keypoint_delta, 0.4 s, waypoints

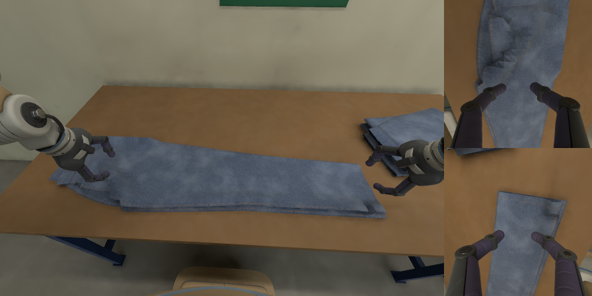R 403 401 260, 0 93 36, 5 36 -93, 44, tips 0 -31 147, 0 30 147. L -314 399 293, 3 94 34, 6 -34 94, 39, tips 0 28 146, 0 -27 147. Base. Head 3 49. Camera 1320, 0 75 66, 100 0 0

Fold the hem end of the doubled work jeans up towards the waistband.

R537513505441494498501501509t500500500i500500500 L500500500499501495500498504t500499500i500500500 B500500500
